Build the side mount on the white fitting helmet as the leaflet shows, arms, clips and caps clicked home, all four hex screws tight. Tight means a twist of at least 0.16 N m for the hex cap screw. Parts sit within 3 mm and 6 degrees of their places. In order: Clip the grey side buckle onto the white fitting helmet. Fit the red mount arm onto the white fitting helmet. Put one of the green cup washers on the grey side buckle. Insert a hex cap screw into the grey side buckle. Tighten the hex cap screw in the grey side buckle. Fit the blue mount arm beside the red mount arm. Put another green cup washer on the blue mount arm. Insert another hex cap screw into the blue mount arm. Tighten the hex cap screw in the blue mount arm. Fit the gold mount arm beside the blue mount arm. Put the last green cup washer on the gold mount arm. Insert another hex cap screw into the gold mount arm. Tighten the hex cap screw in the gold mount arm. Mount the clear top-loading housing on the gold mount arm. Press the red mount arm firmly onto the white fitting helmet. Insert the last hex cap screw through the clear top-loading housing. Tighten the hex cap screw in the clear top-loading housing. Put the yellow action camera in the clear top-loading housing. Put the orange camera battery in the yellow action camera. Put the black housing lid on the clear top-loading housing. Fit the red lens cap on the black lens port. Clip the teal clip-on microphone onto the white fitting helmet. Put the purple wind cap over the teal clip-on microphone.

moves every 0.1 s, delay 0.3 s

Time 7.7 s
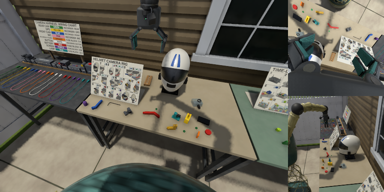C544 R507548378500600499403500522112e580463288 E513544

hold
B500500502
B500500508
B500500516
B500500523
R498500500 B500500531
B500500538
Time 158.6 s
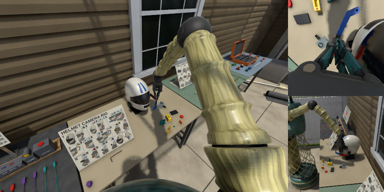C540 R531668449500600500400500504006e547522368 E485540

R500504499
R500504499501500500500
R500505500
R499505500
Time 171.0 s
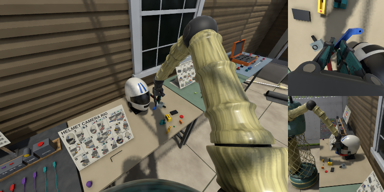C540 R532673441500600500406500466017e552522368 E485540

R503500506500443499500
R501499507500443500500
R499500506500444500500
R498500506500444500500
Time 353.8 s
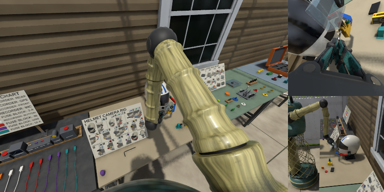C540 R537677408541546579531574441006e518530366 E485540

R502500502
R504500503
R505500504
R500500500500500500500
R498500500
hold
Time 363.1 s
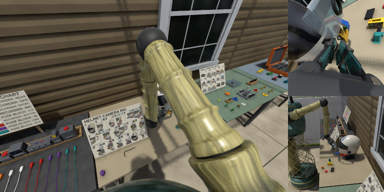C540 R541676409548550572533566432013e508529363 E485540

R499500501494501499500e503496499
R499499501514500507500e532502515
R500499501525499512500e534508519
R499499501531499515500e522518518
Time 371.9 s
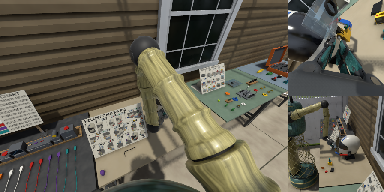C540 R542676410544539581526580447014e502536363 E485540

R501500500476501490500e484491487
R501500501485501493486e494496494
R501500501503501501500e519497509
R501500501518501509500e544501523
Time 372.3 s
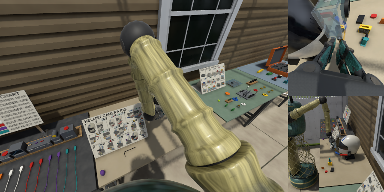C540 R542676409554562557539542418014e496524355 E485540

R500499502525500512500e544508525
R499499502531499515500
R498498502535499517500e516533520
R498498502539500519500
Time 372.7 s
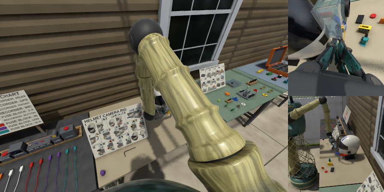C540 R542676409552559562536550421006e503523357 E485540

R498498501543500520500e506558521
R499498499546499521500e496568517
R499499498544499520500e487568510
R498499498536499517500e480557502
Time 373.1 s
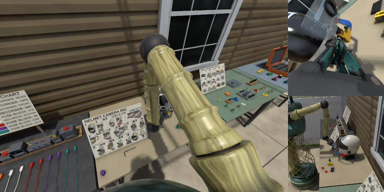C540 R542675411542530586518590460005e511535366 E485540

R498501497520499510500
hold
hold
hold
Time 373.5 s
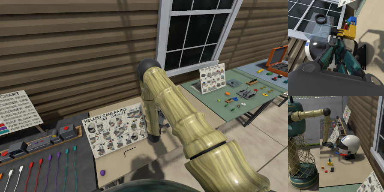C540 R542674411538490592495599512005e507560370 E485540

R498503498483501493510
R498504498465501484508
R499502498458501481500
R500501499456501480500
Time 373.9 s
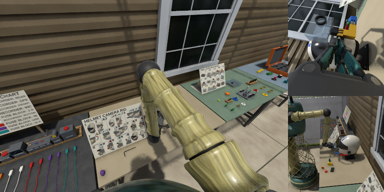C540 R542674411538489592495599514007e506563370 E485540

R501501499457501481500
R501501499460501482500e494451479
R501501499464501484500
R501500500470501487500
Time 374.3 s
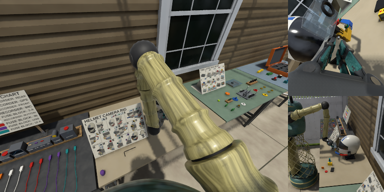C540 R541676410542534584523586454014e501540364 E485540

R501499500475501489500e483487484
R501500500478502490486
R501500501491501496500e502496499
R499500501510500505500e532496516
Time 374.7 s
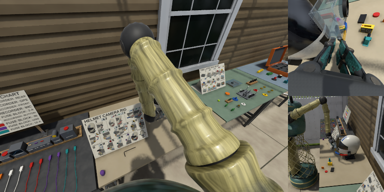C540 R542676409553560560538547420014e495525355 E485540

R500499502521500510500e548501525
R500499502527500513500e539510524
R498498502532500516500
R497498502536500518500e514536520
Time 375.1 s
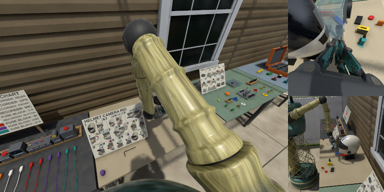C540 R542676409554561558538544419006e498522355 E485540

R497498501541500519500
R498498500545499521500e504562521
R498498499545499521500e496567516
R498499498543500520510e491567510
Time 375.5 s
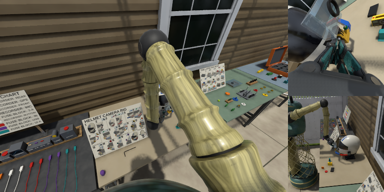C540 R542675410543537582523584450006e510531364 E485540

R497500497521500510508e487534501
R497502497488499494500
R499501498466500484500
R500502498458501480500
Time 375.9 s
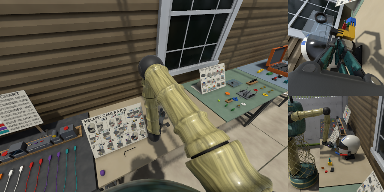C540 R542675410539494592497600507015e509556371 E485540

R501501500457501480500e496439480
R501501500459501482500
R501501499462501483500e492460480
R501500499467501485500
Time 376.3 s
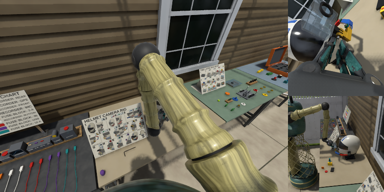C540 R541676410541530586520589459014e503542365 E485540

R501500499471501487500
R501501499474501488486
R500500501489501496500
R500499502509501505500e522498511
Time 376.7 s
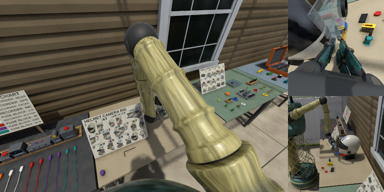C540 R542676409552559562538549422014e498525357 E485540

R500499502521501510500e545502524
R500499502527500513500e540512524
R499499502532499515500
R498498502536499517500e513536520
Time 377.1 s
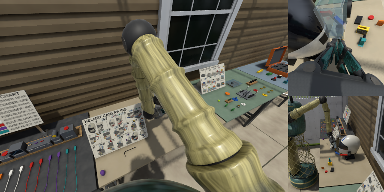C540 R542676409554561558538544419006e498523355 E485540

R498498501540500519500
R499498500544500521500e505561521
R499498499545499521500e496568516
R498499498544499520500e490568510
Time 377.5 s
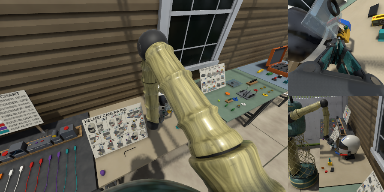C540 R542675410543537582523584450005e509531364 E485540

R498500497532499515500e489551504
R499501497514500507500
R499502497504500503500
hold
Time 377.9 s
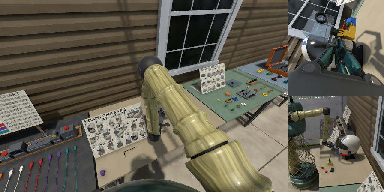C540 R542674411538492592496599511005e508557371 E485540

hold
R498503498483501493510
R498504498465501485508
R499503497457501481500e493438484
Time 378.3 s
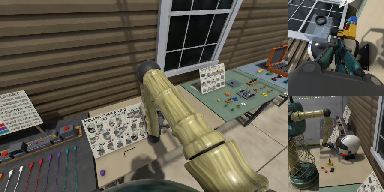C540 R542674411538486591493598518005e506563371 E485540

R500501498455501479500
R501501499457501481500
R501501500460501482500e494452479
R501501499464501484500
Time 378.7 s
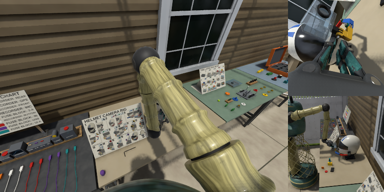C540 R542676410540523589516594469014e503546367 E485540

R501500499469501486500
R501499500473501488500e482487484
R501500500478501490486e478495485
R500499501496501499500e498498498
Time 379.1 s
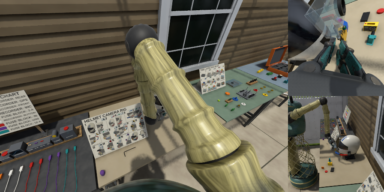C540 R542676409551556565536555425014e499526357 E485540

R500499501514501507500e532500517
R500499502522500511500e546503525
R500499502528500513500e533514522
R498498502534500516500e521527521
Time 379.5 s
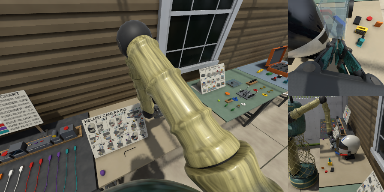C540 R543676409555563555539538416006e494523353 E485540

R497498501538500518500
R498498500542500520500e506552521
R499498499545499521500
R498498498545499521500e494568514
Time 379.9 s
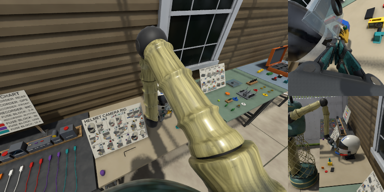C540 R542676410545543578527577442005e508528362 E485540

R499498497540500518514e488562507
R499499497512500505500
R500501497480500490500
R501500498463500482500
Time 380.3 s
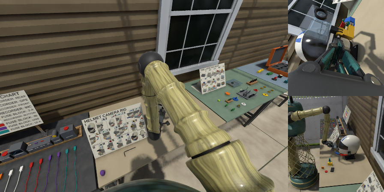C540 R541675411538500592499600500000e508552370 E485540

R500501498457501479500
R500501499457501480500
R500501500460501482500e494451479
R502501499464501484500
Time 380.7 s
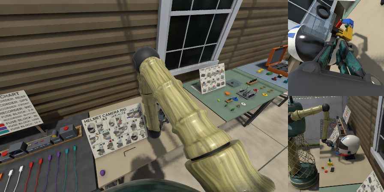C540 R541675410538516591511597478014e503547367 E485540

R501500499470501487500
R500500500474501488500e483486484
R501500499477502489486
R501500501490501496500e500496498
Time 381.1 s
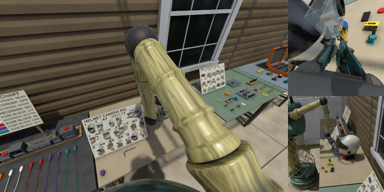C540 R542676409550556566536557426014e499527358 E485540

R500500501509501505500e529497515
R500500502521500510500e549502526
R500500502527500513500e541512524
R499499502532500515500
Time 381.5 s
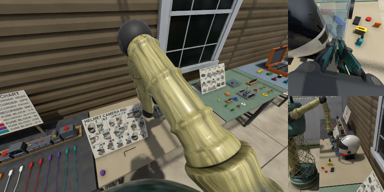C540 R543676409556563553540536415007e494523353 E485540

R497498502536499517500e513536520
R498498501541499519500
R499498500545500521500e504562521
R499498499546500522500e496569516
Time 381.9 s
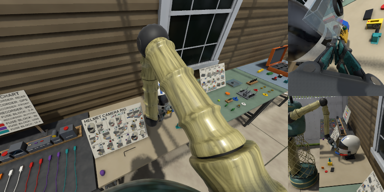C540 R542676410546546576529574439005e509527362 E485540

R498498498543499520500e491566510
R498500497531499515500e492548505
R499501497515499508500
hold
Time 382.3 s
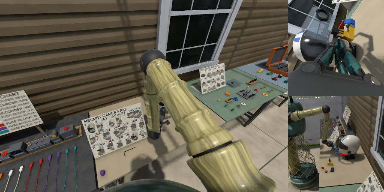C540 R542674411538502592502600497005e510550370 E485540

hold
R498502498497501500510
R498503498483501493508
R498504498468501485500
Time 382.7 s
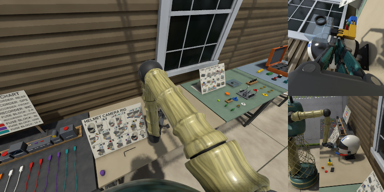C540 R542674411538486592493598518005e508562372 E485540

R499501498459501481500
R500501498456501480500e496435481
R501501499458501481500
R502502500460501482500
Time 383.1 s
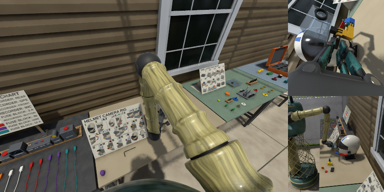C540 R541675410539511592509598485014e505553369 E485540

R502501499464501484500e490464480
R501499499468501486500
R501500500472502488500e482486484
R501500500479502491486e478495486
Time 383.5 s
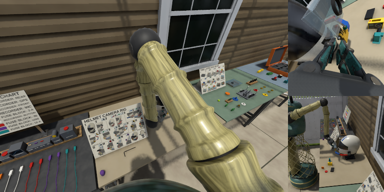C540 R542676409548550572533566432014e502529360 E485540

R500500501497501499500e501498500
R499500501515500507500e534500518
R500499502523500511500e544505524
R500499502529500514500e533516522
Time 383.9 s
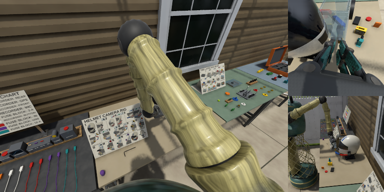C540 R542676409557564552540533415010e494523353 E485540

R498498502534500516500
R497499502538499518500e512541521
R498498501542499520500
R499498499545499521500
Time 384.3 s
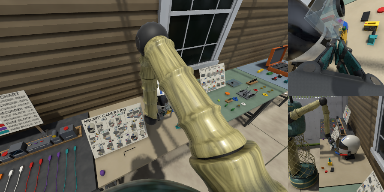C540 R542676410547550573531568433006e507525361 E485540

R498498498545499521500e494567514
R498499497538500518510e489560507
R497501497508500504508
R497503497477500489500
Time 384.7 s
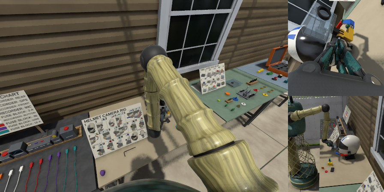C540 R542674411538510592506599487005e511546369 E485540

R499501498462501482500
R500501499457501480500
R501501500457501481500
R502501499460501482500e494452479
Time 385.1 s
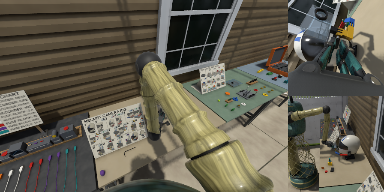C540 R541675410538511592508598484014e506552369 E485540

R501501498464501484500
R501500499469501486500
R501500500473501488500e481487484
R501500500478501491486e479495486
